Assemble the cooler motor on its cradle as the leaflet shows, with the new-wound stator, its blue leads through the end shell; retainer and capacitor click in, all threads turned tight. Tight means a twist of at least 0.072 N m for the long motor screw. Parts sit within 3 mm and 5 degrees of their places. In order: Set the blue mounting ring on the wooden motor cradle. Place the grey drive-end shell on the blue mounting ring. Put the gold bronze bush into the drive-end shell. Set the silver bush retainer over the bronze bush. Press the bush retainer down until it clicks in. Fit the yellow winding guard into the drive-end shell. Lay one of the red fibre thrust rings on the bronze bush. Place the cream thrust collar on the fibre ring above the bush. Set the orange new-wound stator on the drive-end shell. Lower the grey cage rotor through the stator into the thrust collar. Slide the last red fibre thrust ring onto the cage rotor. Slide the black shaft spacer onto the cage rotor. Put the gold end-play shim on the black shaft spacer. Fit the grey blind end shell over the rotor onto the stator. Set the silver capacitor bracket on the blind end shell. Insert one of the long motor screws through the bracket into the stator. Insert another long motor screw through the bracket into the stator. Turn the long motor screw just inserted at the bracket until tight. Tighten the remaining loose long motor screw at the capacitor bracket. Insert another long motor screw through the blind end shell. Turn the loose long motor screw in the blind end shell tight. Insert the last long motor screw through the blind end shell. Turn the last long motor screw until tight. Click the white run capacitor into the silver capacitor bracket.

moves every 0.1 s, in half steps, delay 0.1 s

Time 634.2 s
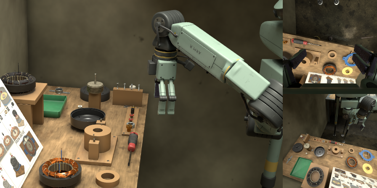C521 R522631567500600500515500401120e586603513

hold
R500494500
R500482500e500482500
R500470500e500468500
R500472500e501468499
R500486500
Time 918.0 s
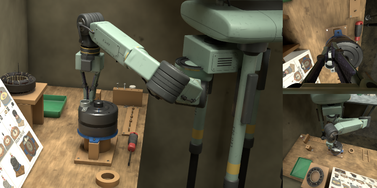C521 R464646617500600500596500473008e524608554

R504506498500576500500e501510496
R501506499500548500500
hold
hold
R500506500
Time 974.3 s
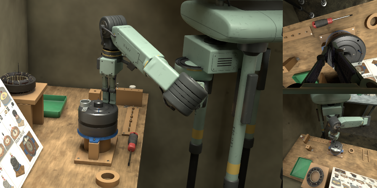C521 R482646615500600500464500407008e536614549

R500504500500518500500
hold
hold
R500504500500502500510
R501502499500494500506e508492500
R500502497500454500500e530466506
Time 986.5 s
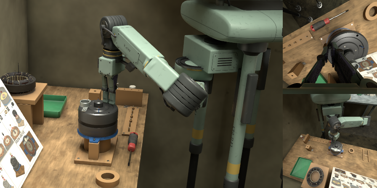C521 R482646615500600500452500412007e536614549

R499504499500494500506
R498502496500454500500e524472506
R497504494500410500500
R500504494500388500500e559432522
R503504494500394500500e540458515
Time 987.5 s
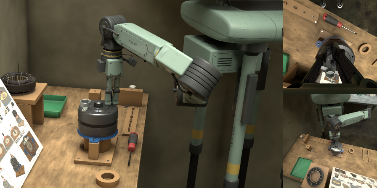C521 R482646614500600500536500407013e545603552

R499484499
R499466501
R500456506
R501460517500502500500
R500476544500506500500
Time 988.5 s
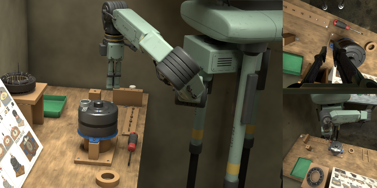C521 R482638632500600499528499404017e530598557

R499520578503510500500e418506530
R501526596501512501500e392516544
R500528606500512500500e382516560
R500526606500512500500e386518571
R502526605501512501500e400514579
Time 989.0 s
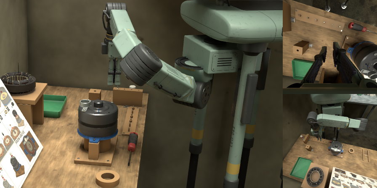C521 R482644656500600499518499402017e505600568

R502528605503514500500e405520586
R502528605503514500500e418514593
R502528608503514500500e432504601
R500526609501512501500e432520606
R500526609501512501500e438524609
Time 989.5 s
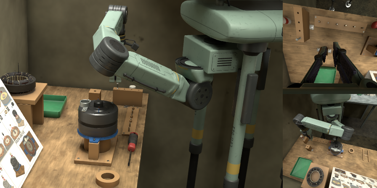C521 R483651684500600499506499400017e481603593

R500530606501512501500
R500528600501512501500
R499520584503510500500
R498514558503508500500
R498508528
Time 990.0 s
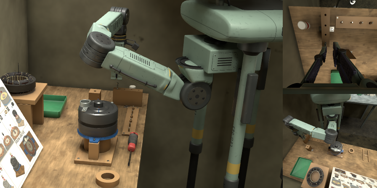C521 R483658710501600499495499400017e469607620

hold
R497498500
hold
hold
hold
R500516500
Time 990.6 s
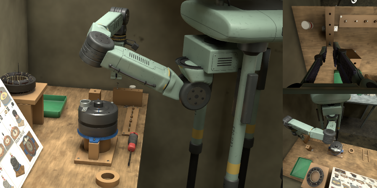C521 R483658712500600500494500400017e469607623

R497530500
R497532500
R500526500
hold
R500504500
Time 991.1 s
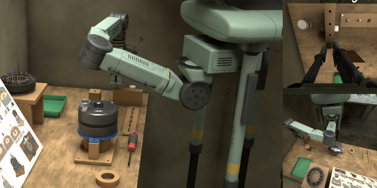C521 R482664712500600500494500400017e468610623

hold
hold
R500500500500500500482
hold
hold
hold
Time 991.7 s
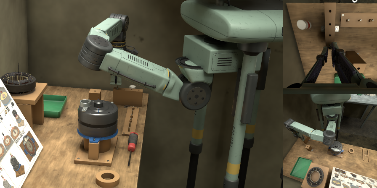C521 R482665712500600500494500400009e467610623

hold
hold
hold
hold
R500476500
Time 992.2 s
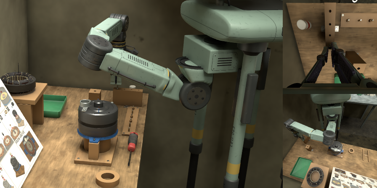C521 R482665712500600500494500400008e467610623

R500452500
R500438500
R499436499
R500434500
R500436500500498500500
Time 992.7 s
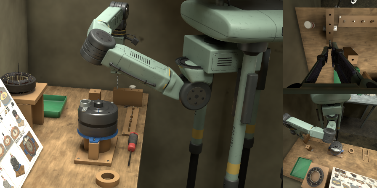C521 R482651712500600500494500400008e469605624

R500446489499484501500e511480494
R500460473499466501500e505496483
R499470453500442500500e511492458
R499478439499422499500e515492443
R500480432499414499500e518492436
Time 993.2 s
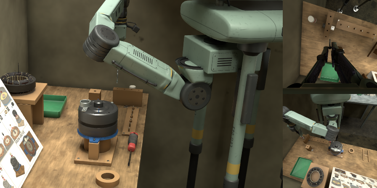C521 R482639705500600500527500404008e472601619

R498480431500412500500e529482429
R499480434500412500500e527490435
R500480432499410499500e530492438
R498480431499410499500e534490436
R498480431499412499500e536494438
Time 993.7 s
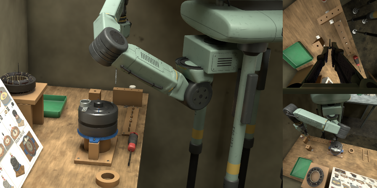C521 R482634686500600500590500456008e479598601

R499480434499412499500e545488439
R499480434499410499500e547490440
R500478432499410499500e547492443
R500480432500412500500e560484444
R498480431500410500500e565484443
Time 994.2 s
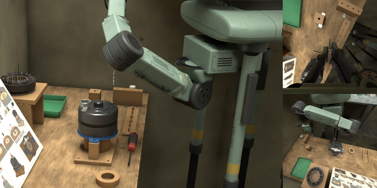C521 R482628668500600500593500537008e491596584

R500480432499412499500e555494452
R498480431499410499500e565490456
R498480431499410499500e575484460
R498478431497410500500e562494462
R500478432497412500500e565492467
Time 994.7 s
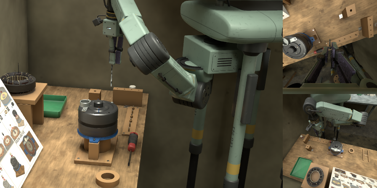C521 R482622649500600500534500594008e510593570

R497480432500412500500e581482474
R500480432500412500500e573488477
R500482432499412499500e560496479
R497486432499412499500e567488486
R499488434497412500500e559496486
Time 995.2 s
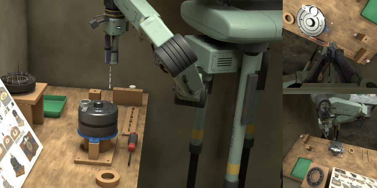C521 R481617630501600500453500588008e528591563

R500488432499410501500e556500489
R500494432500412500500e555500491
R498498431499412499500e543508488
R498498431497410500500e529520483
R499502434499412501500e525524482
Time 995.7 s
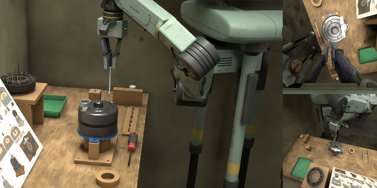C521 R481615612500600500403500524008e543591559

R500510435500414500500e526522483
R500520438499420499500e526524483
R500534456499444499500e521524486
R499540477500472500500e516520488
R498526493499490501500e511510494
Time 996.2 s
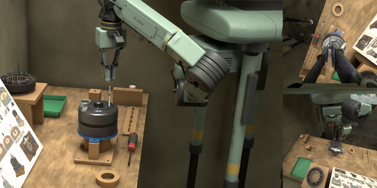C521 R481621597501600500409501459008e550598555

hold
hold
R500500500500500500500
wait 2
R500504500
R503508500
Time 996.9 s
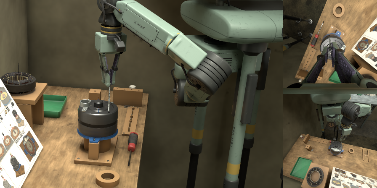C521 R481623596500600500410500457008e552599554

R503510500
R500508500
hold
R500502500
hold
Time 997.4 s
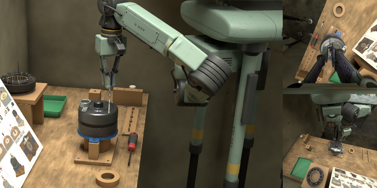C521 R481625596500600500410500457008e552600553

hold
R500518500
R500538500
R500548500
R500550500e514510497
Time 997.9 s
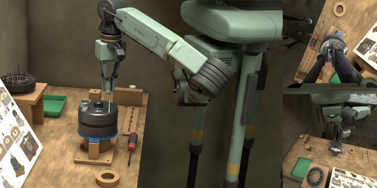C521 R481630596500600500410500457008e553602553

R500550500e523496502
R500544500e518498501
R500540500
R500534500
R500524500
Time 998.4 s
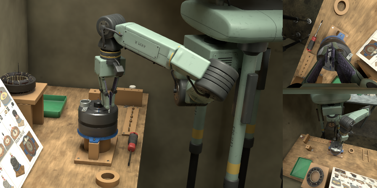C521 R481643596500600500410500457008e556603552

R500516500
R500510500
R500508500
hold
hold
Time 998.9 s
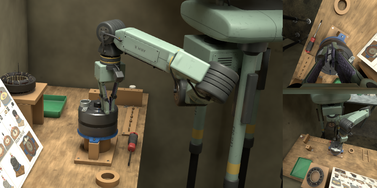C521 R481646596500600499410500457008e557605551

R501502501503546500500
R504502501501592499500
R506502500500612500500e488534486
R506502500500614500500e503510497
R504502498500612500500e508500500
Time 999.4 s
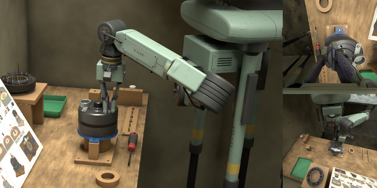C521 R483646596500600500402500520008e554611548

R506502497500612500500e511496502
R504502496500614500500e510498501
R503502494500614500500e504506498
R500502494500614500500e503502500
R500502494500612500500e504500501
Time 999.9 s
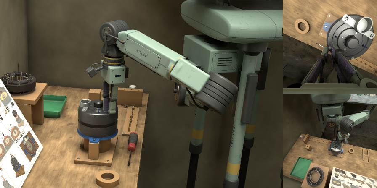C521 R484646595500600500468500595008e556611548

R498502493500614500500e504498501
R497502494500612500500e503494503
R496502496500614500500e501496501
R496502496500612500500e496504499
R494502497500614500500e491506498
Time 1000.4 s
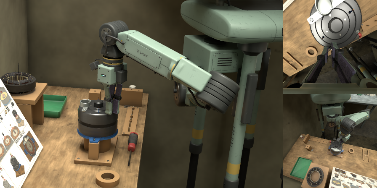C521 R483646594500600500566500575008e558611549

R493502499500614500500e493502499
R493502499500612500500e494500500
R493502502500614500500e490502499
R493502502500616500500e490502499
R493502505500614500500e494498500
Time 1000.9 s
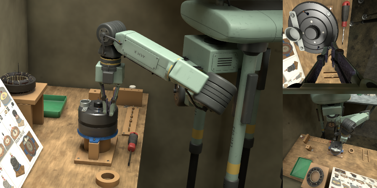C521 R482646593500600500598500479008e556612548

R493502505500612500500e494498500
R495502506500614500500e493502499
R496502507500614500500e491504498
R497502506500606500500e499494501
R499502504500566500500e506490503
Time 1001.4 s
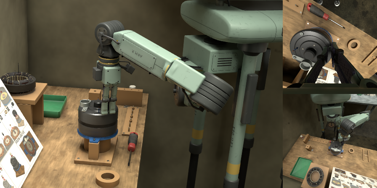C521 R481646594500600500532500405008e553612548

hold
hold
hold
R500502500500500500510
R500500500500500500506
hold
